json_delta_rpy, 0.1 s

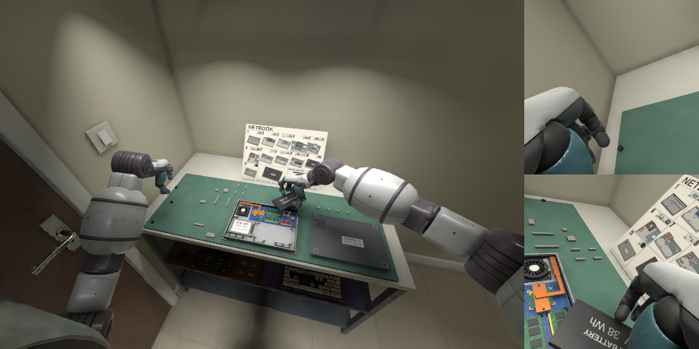R 717 30 77, -15 13 -98, 69 72 -1, 35, tips 24 21 139, 23 95 140, 9 56 78. L 624 549 147, 7 3 -100, -90 -43 -7, 40, tips 22 -16 146, 22 -99 147, 8 -54 93. Base. Head 13 41. Camera 131 19 722, 74 17 -65, 22 -98 0

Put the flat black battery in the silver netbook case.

{"right": {"position": {"x": -6.6, "y": 1.6, "z": 0.8}, "rotation": {"roll": 0.1, "pitch": -0.2, "yaw": 6.1}, "grip": 0.16}, "left": {"grip": 0.33}}
